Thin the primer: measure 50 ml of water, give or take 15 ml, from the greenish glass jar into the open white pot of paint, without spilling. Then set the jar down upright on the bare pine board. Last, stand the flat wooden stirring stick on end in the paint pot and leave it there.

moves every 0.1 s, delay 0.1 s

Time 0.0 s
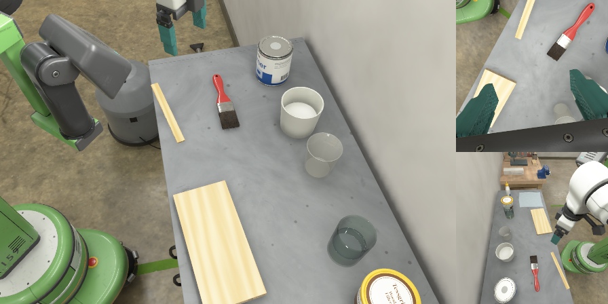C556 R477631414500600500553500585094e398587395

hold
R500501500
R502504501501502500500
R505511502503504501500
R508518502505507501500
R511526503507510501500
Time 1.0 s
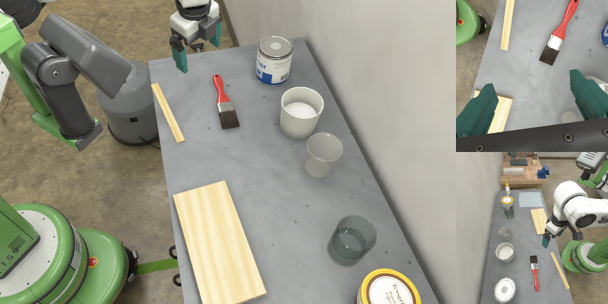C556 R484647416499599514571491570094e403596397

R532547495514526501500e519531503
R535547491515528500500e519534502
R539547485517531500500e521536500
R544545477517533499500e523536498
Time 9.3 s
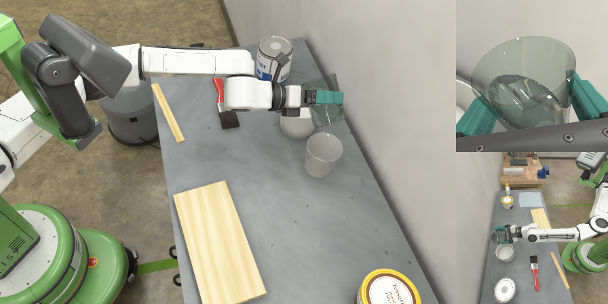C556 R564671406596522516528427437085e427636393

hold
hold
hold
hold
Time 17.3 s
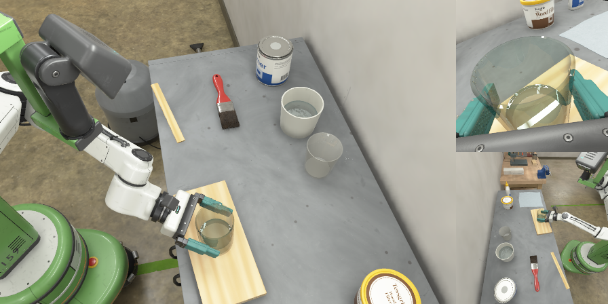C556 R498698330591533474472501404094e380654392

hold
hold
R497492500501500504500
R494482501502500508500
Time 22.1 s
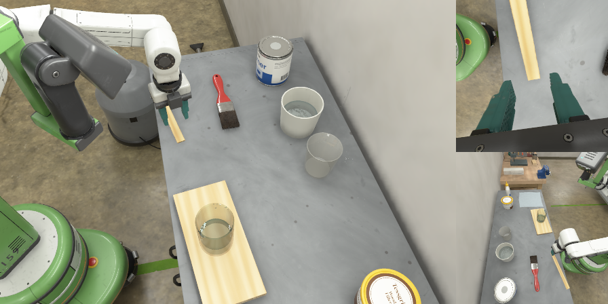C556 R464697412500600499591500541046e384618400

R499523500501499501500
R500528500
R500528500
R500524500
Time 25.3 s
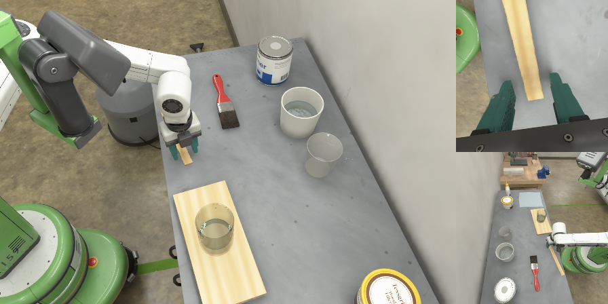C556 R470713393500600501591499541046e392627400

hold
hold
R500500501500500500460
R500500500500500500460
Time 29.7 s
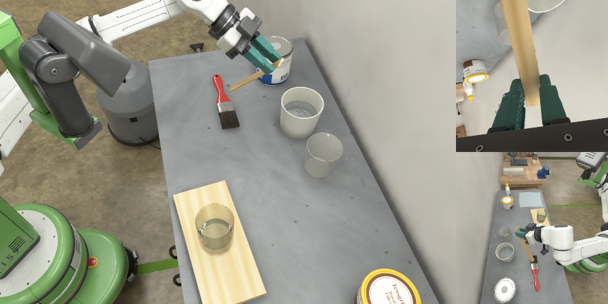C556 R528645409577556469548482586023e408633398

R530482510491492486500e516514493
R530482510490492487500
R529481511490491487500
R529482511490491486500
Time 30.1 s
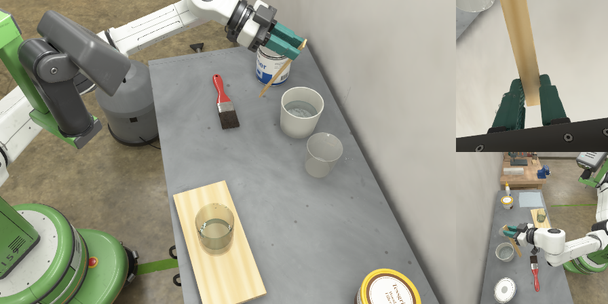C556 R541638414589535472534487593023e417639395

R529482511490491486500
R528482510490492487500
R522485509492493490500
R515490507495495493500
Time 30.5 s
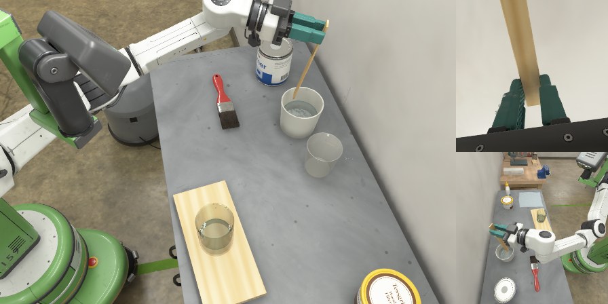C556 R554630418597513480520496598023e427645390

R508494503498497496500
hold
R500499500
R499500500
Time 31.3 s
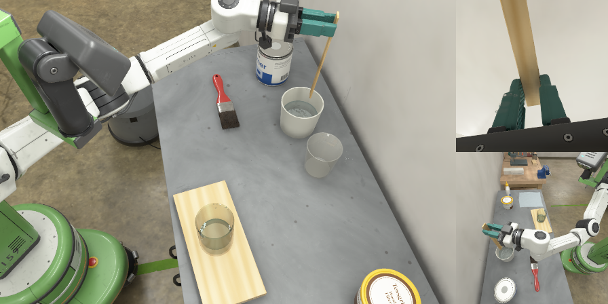C556 R558628420599506485515500599023e432647388

R506532499e505514491
R507538499e509517488
R508541499499500499506e511518486
R507539499
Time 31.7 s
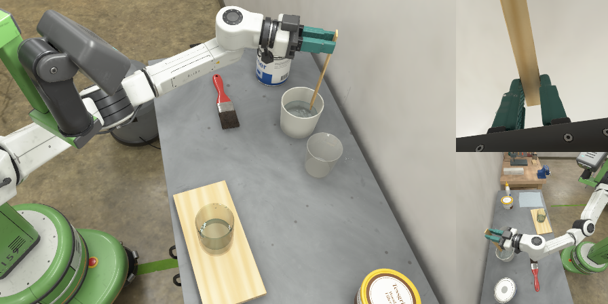C556 R561641420599506485515500599023e434653384

R506534500500499500500
R505525500
R504517499
R504509499
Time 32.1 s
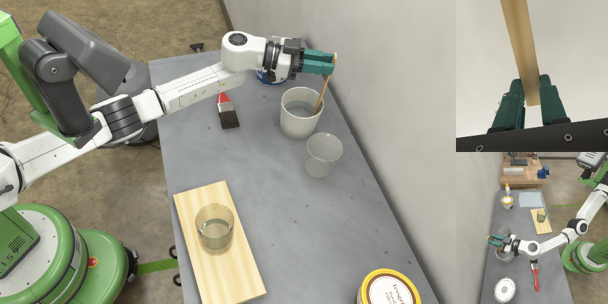C556 R563656420599505485515500599023e439658379

R504504499
R504501500
R504500500
hold
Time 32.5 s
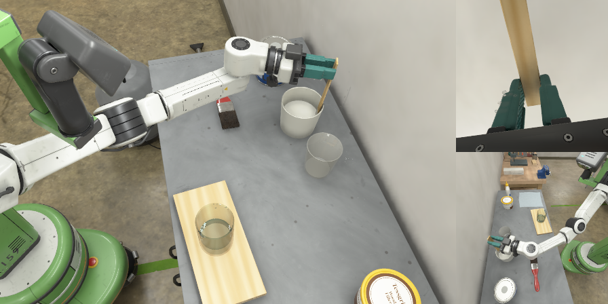C556 R565659420599505485515500599023e441658377

hold
hold
hold
hold
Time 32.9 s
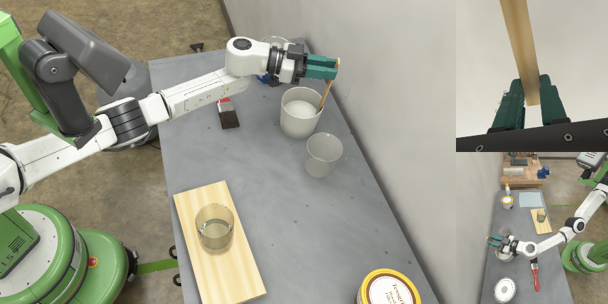C556 R566659419599505485515500599023e442658377

R500500499500500500509
hold
hold
R499500500
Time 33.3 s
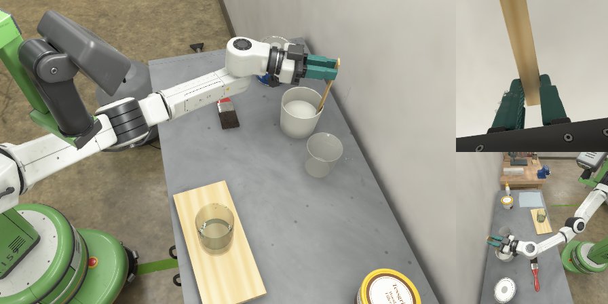C556 R566659419599506485515500599023e442658377

R499501500
R500502500
R500501500500500500509
R500501500
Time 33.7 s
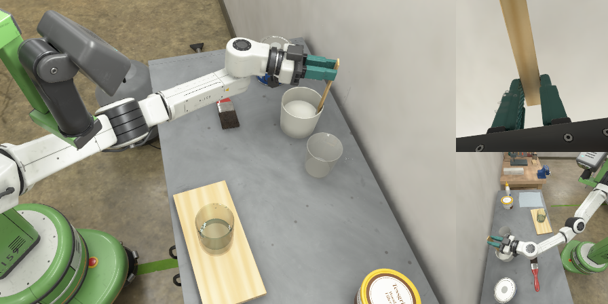C556 R566660419599505485515500599024e442658377

hold
hold
R500501500500500500518
hold
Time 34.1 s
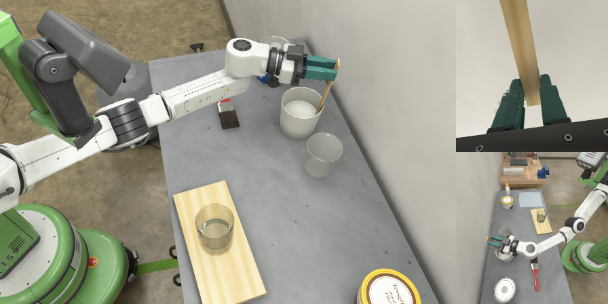C556 R566660419599505485515500599024e442658377

R500499500
hold
hold
hold
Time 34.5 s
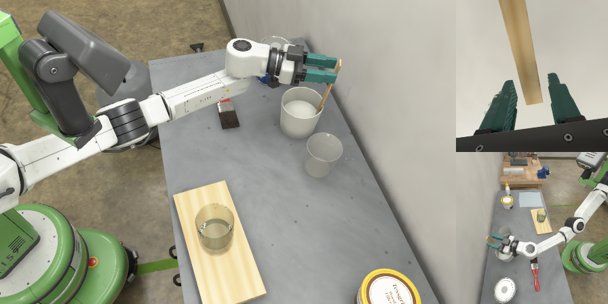C556 R566660419599505485515500599042e443658376

R492498501
R483496502
R472492505
R465488505
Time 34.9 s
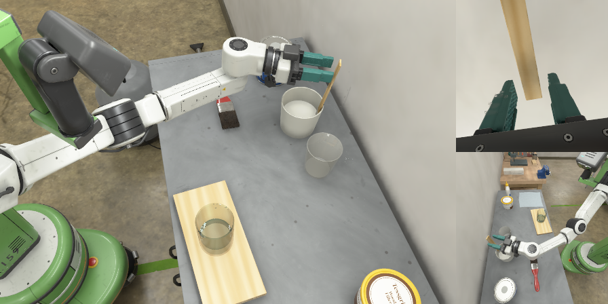C556 R562659420599505485515500599042e438660378

R463481506e460504516
R467478504
R475481503
R484488502
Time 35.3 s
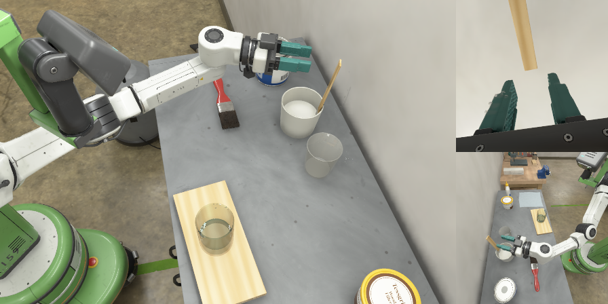C556 R548652422599505486514500599042e422662384

R493494501
R498497500
hold
hold
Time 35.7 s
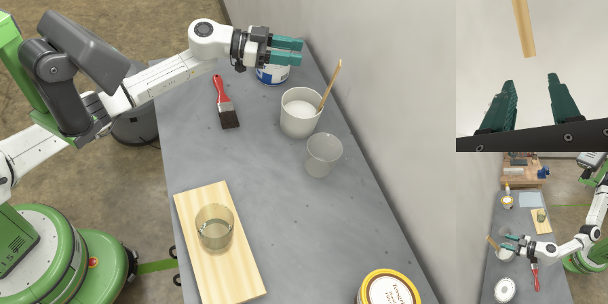C556 R544649423599505485515500599042e418662385

hold
hold
hold
hold
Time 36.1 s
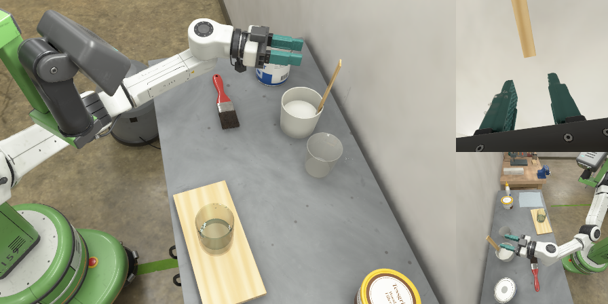C556 R544649423599505485515500599042e419662385

hold
hold
hold
hold
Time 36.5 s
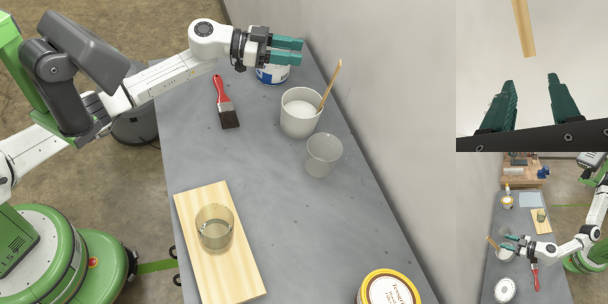C556 R544649423599505485515500599042e419662385

hold
hold
hold
hold
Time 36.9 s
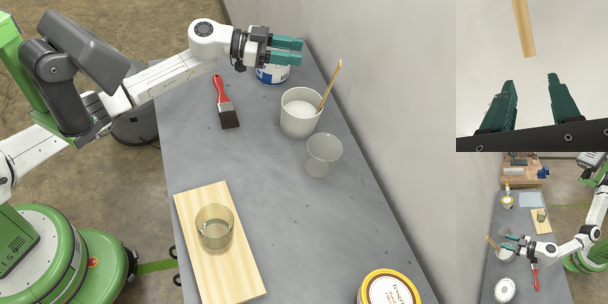C556 R544649423599505485515500599042e419662385

done
